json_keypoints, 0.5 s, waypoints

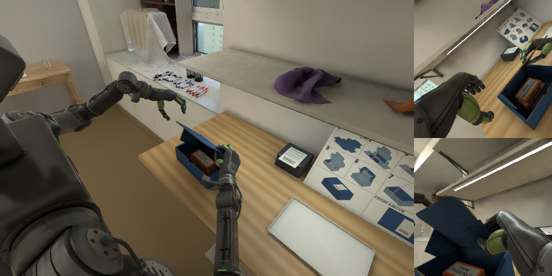R 538 -24 1007, 34 89 -29, 75 -7 66, 2, tips 14 40 123, 21 57 125, 4 57 123, -12 59 121, -27 59 109. L 508 202 1092, 29 -17 -94, -83 45 -33, 57, tips 15 -11 125, 21 -84 125, 4 -82 125, -13 -83 121, -28 -85 110. Base. Camera 102 -405 1518, 55 56 -61, 72 -70 1
{"right": {"points": [496.5, -130.8, 1041.8, 529.4, -23.0, 999.2, 545.9, -24.5, 1013.8], "thumb": [13.9, 40.0, 122.7], "index": [20.6, 56.8, 124.7], "middle": [3.6, 57.5, 123.4], "ring": [-11.6, 58.6, 121.0], "little": [-26.7, 59.2, 109.0]}, "left": {"points": [473.3, 223.0, 1204.6, 475.6, 219.5, 1078.7, 539.6, 185.2, 1104.3], "thumb": [15.0, -10.9, 124.6], "index": [21.0, -83.6, 125.2], "middle": [3.7, -82.2, 125.2], "ring": [-12.6, -83.0, 121.2], "little": [-27.8, -84.9, 109.6]}, "base": [0.0, 0.0, 0.000]}

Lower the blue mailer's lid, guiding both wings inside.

{"right": {"points": [499.1, -132.0, 1035.2, 532.2, -24.4, 992.6, 547.4, -25.8, 1005.5], "thumb": [16.5, 59.3, 114.4], "index": [19.9, 41.8, 118.1], "middle": [4.5, 46.7, 117.7], "ring": [-11.4, 55.3, 120.0], "little": [-26.8, 58.5, 108.9]}, "left": {"points": [532.6, 110.2, 1253.8, 501.5, 112.6, 1131.8, 576.9, 102.4, 1136.3], "thumb": [15.0, -11.0, 124.7], "index": [21.1, -82.6, 125.1], "middle": [3.8, -82.2, 125.2], "little": [-27.6, -85.2, 109.3]}, "base": [0.0, 0.1, 0.000]}
